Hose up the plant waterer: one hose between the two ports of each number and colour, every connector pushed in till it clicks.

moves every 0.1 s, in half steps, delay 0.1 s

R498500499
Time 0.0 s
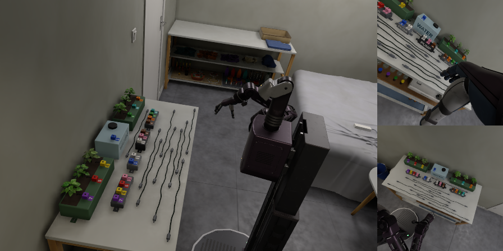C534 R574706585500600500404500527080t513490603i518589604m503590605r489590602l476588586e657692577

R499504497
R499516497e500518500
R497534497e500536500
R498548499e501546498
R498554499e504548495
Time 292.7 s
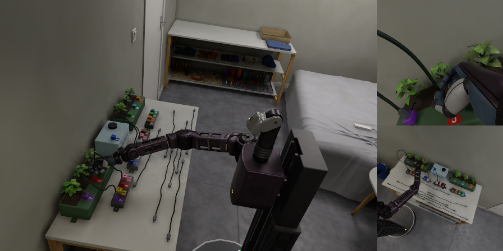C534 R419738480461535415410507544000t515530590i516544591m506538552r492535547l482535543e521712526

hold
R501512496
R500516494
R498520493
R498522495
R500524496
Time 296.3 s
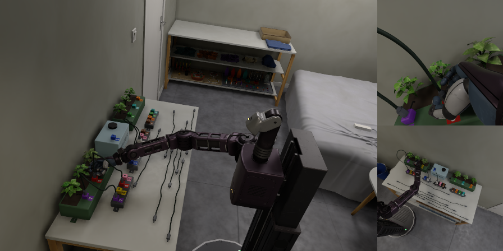C534 R419740480461535415410507544014t514521591i514558592m506537562r492534554l482534548e521713526

R520478538l500500501
R529468548l500500501e521468562
R546456554503498499500e534460579
R565448549505496498500e547464589
R587454525513492494500
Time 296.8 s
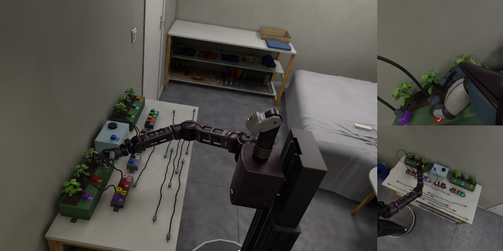C534 R425734490461536415410507544013t514521591i514558592m506537562r492534556l482533550e525707539

R602462497520488493500
R610468476524486492500
R612474470524484492500
R611484463524484492500
R605496457526484493500e530476529
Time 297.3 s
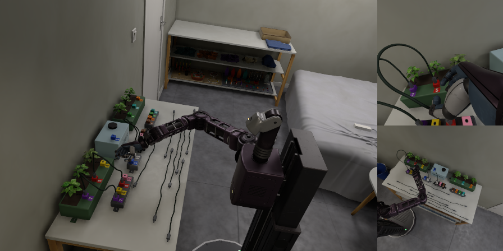C534 R452725490472553420407505536013t514521591i514558592m506537562r492534556l482533551e539702557

R597514443526484495500
R586532433526484495500
R570550424526484495500
R560560418528484494500
R551564419527484496500
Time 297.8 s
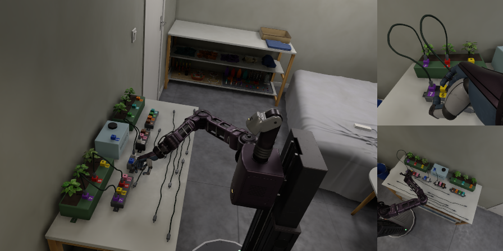C534 R473731478483569429403503526013t514521591i514558592m506537562r492534556l482533551e541701558

R553566420527486497500e454520448
R555566425527486497500e457526445
R556566432527486497500e460524444
R554562450522488498500e469518452
R546550469517492500500e481512467
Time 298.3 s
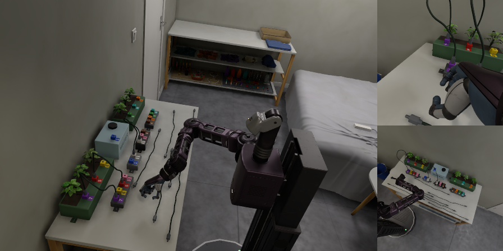C534 R488750458494585448401501513013t514521591i514558592m506537562r492534556l482533551e530707545

R537534482513494501500
R526524489509496499500
R514512492
hold
R501500498
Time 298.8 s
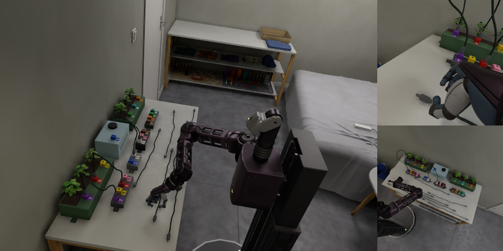C534 R494757455496589455400500509013t514521591i514558592m506537562r492534556l482533551e527710540

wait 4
R501500498
hold
hold
R501522492
R501544487
R502556488
R501552492502502501500e503532486
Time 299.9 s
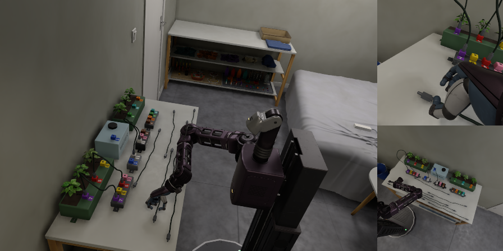C534 R494761454496589455400500509013t514521591i514558592m506537562r492534556l482533551e527713538

R502540494e502522490
R501526496e502514494
R501514498
hold
R501504498500500500500i500501500
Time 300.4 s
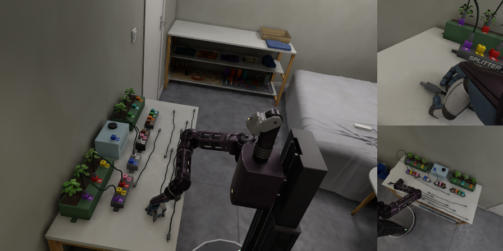C534 R494770453495589455401500510013t514521590i514557592m506537562r492534556l482533551e528719536

hold
hold
Rt500505500i500495500
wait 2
Ri501496500
Ri501496501
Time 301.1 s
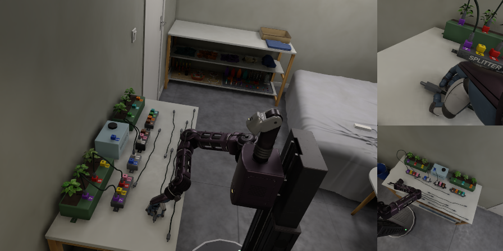C534 R494770453495589455401500510007t515525590i515553591m506537562r492534556l482533551e528719536

Rt499497501i500496501
Ri500496500
Ri500495500
Ri500495500
Ri500496500
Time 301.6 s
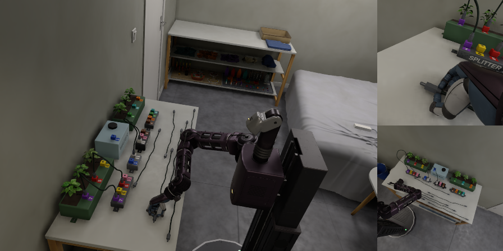C534 R494770453495589455401500510005t515525590i515548591m506537562r492534556l482533551e528719536

Ri500496500
Ri500496499
Rt499499500i500499500
Rt500506498i501495497m500500499r500500498l500500499
Rt500513495i502490493m500500497l500500498
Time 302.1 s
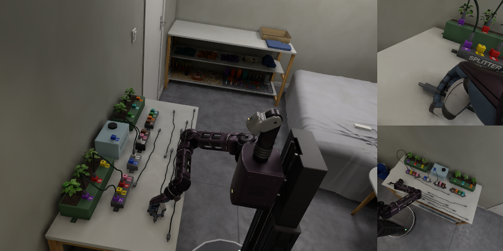C534 R494770453495589455401500510003t515524590i516543592m506537562r492534556l482533551e528719536

Rt501517493i503487490r500500497l501500498
R501492498t501517492i503486489m500500497l501500498
R500476500i503485489m500500497r500500498l501500498
R496460500504496501500t501514494i503487491r500500498
R493454502511492500500t500509497i502491495m500500497r500500498l500500498
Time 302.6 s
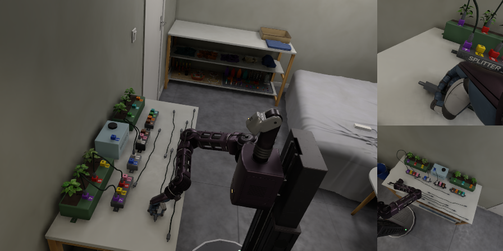C534 R494768453496589455401500510000t515528589i516542590m506537558r492533553l483533548e528718537

R491452501518484498500t500507498i501492496r500500498l500500498e478440496
R487450501522478498500t500508497m500500497r500500498e477428493
R492450493526476499500r500500498l500500498e475428482
R507456477527476502500i501491494m500500498r500500498e473442464
R520466460529474503500e469444447
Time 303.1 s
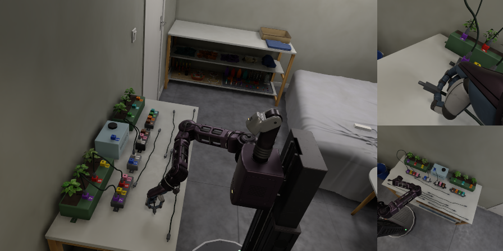C534 R492758454501594467400500498000t515527590i517542592m506537555r492533550l482533546e523704535

R528476455528474505500e469436436
R529482458526476506500m500501499r499501499l500501499
R526488467520482503500e483448444
R517494479512488502500e490460464
Re496480481
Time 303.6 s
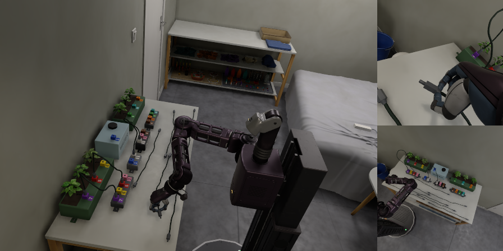C534 R497751446502599490403500477000t515527590i516542592m506537553r492534548l482533544e516690521

R503500497502498501500
Rr500501499l500501499
R501498498
hold
B500501499
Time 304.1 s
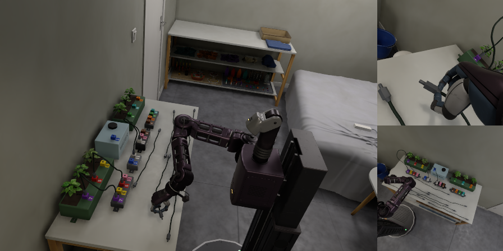C534 R498750444501600494404500473000t515527590i516542592m506538553r491535547l482535543e516687519

B501509490
B504523474
B508539456
B510550444
B511554439
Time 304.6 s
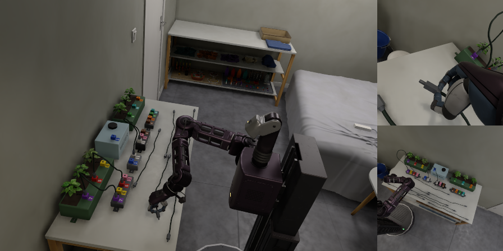C534 R494750443501600494402500482000t515527590i516542592m506538553r492535547l482535543e517687516

B510551442
B509543452
B506530467
B503513486
hold
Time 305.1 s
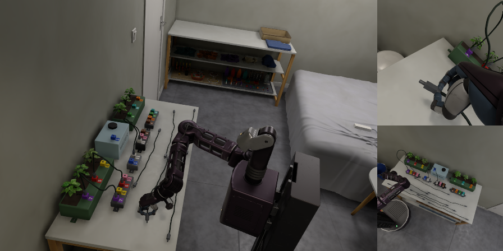C534 R486751440500600494400500498000t515527590i516542592m506538553r492535547l482535543e522687508

hold
hold
hold
hold
hold
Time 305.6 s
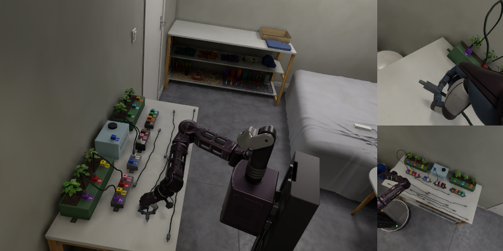C534 R486750441500600494400500499000t515527590i516542592m506538553r492535547l482535543e522687508

hold
R504496491506494500500
R507490481513486501500
R512484470521478502500e483462455
R514482465526474504500e482440442
R512478464528472505500e485438439
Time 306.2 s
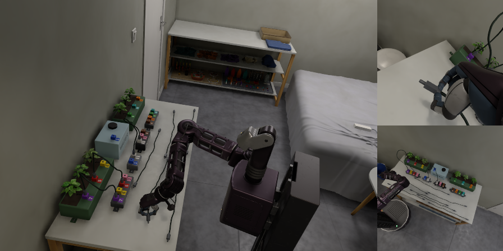C534 R487749439500600499400500492000t515527590i516542592m506538553r492535547l482535543e520684504

R506474472528472505500e492448448
R496476494528472506500e500460472
R485482518527472508500e507468494
R478488530526470510500e510474506
R476492534525470512500e509488514
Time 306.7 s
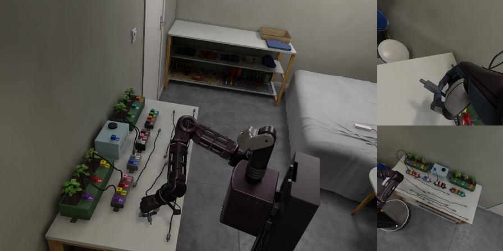C534 R487744434493597522405500469000t515527590i516542592m506538553r492535547l482535543e518671494

R479494533525472514500e509494521
R479494533525472514500
R478494534526472516500
R479496533524472516500
R481496533523472518500e510512534
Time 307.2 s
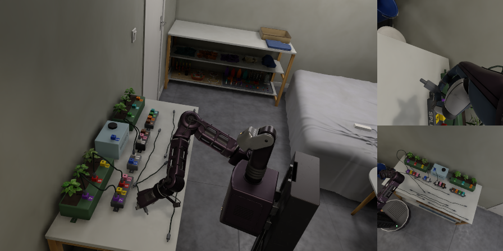C534 R480742445472587540418500443000t515527590i516542592m506538553r492535547l482535543e521668498

R481496533521470519500e512528546
R481496533520472521500e514524546
R480496535520472521500
R481496533519472522500
R481496533517470522500
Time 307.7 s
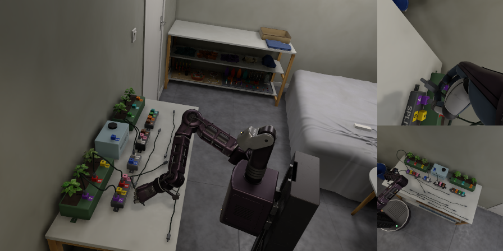C534 R475740453450574545432500426000t515527590i516542592m506538553r492535547l482535543e524672508

R479498533515470523500
R478496534515472523500
R481496533514472525500
R481496533513472527500e536544557
R479496533511470528500
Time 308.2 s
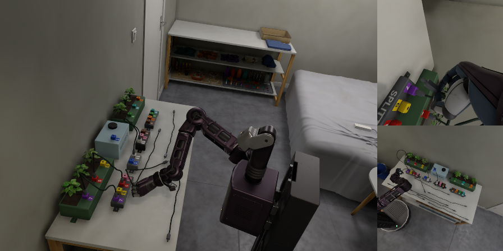C534 R468739462426555539453500412000t515527590i516542592m506538553r492535547l482535543e531675518

R478496534509472527500t501509496i502490493r500501500
R478496534509472527500i502491494
R477498532506472528500
R468502533504472527500i502491494r500501500
R460510532504478523500i502490494
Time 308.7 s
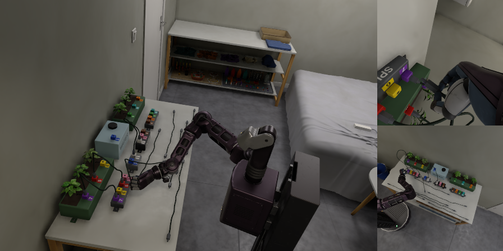C534 R462737471407531520479500402000t515527590i516542592m506538553r492536547l482535543e541689531

R453520527504486512500t501511495i503489492
R454526514t500510496i502490493
R463522503t500509496i502491494
R475514499
R488506498
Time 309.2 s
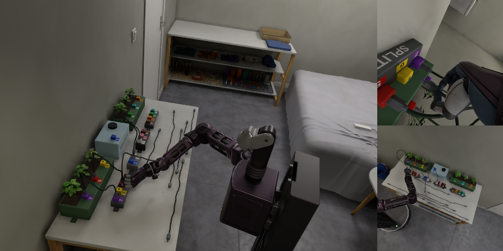C534 R451742476403521510490500401000t515527590i516542592m506538553r492536547l482535543e544705532

hold
R501498498
hold
hold
hold
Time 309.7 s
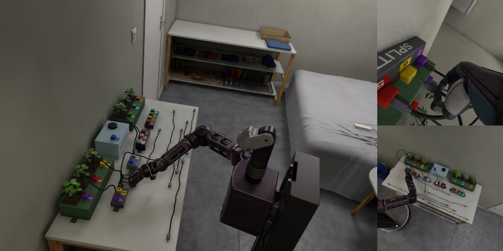C534 R449743476403521510490500400000t515527590i516542592m506538553r492536547l482535543e544707531

hold
hold
R503496499
hold
R501498498
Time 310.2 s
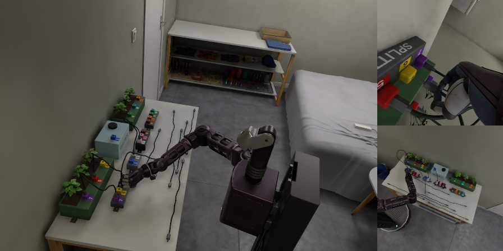C534 R449743476403521510490500401000t515527590i516542592m506538553r492536547l482535543e544707532

hold
hold
hold
hold
hold
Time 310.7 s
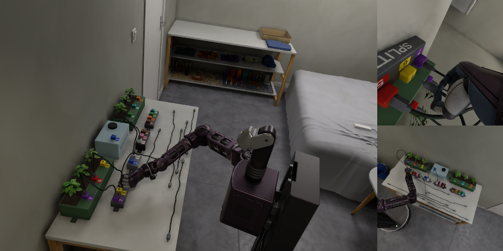C534 R449743477403521510490500401000t515527590i516542592m506538553r492536547l482535543e544707532

hold
hold
hold
hold
hold
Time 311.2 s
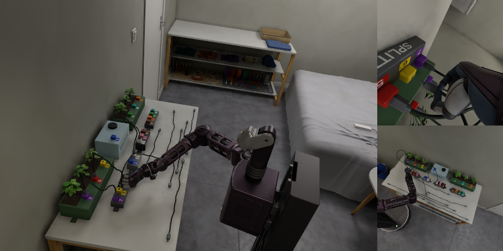C534 R449743477403521510490500401000t515527590i516542592m506538553r492536547l482535543e544707532

hold
hold
hold
hold
hold
